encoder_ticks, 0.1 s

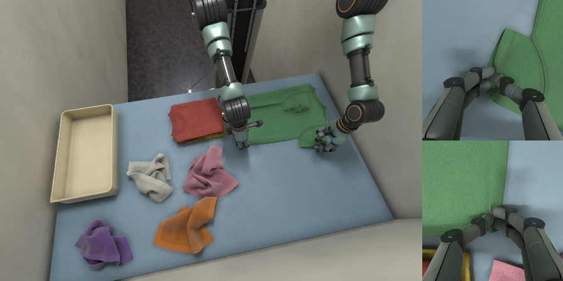R joints 11 -8 62 3 -71 -2, 468 -125 20, 4 19 -98, 100 4 5, 0, tips 0 -7 146, 12 8 147, -12 10 147. L joints 31 -3 34 3 -63 2, 543 177 19, 3 -10 -99, -100 -4 -2, 0, tips 0 8 146, 12 -6 148, -12 -8 147. Torso joints 881. Base. Camera 758 -306 760, -39 8 -92, 19 98 0
2178,1956,2759,2082,1239,2022,0,0,-7,146,12,8,147,-12,10,147,2405,2008,2431,2084,1327,2076,0,0,8,146,12,-6,148,-12,-8,147,881,0,0,2048

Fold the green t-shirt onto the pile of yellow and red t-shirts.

2180,1957,2750,2083,1241,2023,0,0,-1,145,12,2,146,-12,2,146,2408,2009,2420,2086,1331,2075,0,0,5,145,12,0,147,-12,-3,147,880,0,0,2048
